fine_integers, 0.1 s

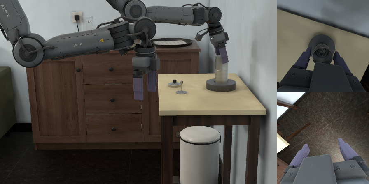R 463 -11 148, 0 0 -100, 0 -100 0, 94. L 559 643 140, 24 13 -96, 48 -88 0, 72. Base. Camera 990 -1179 517, -41 87 -28, 91 42 -2
46293,-1072,14751,31415,0,0,9400,55886,64335,13989,-29509,-7589,-4085,7168,0,0,0

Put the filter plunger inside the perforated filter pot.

46305,-1055,14751,31417,0,2,9400,55846,64243,17789,-29502,-7574,-4066,7168,-7,0,-2
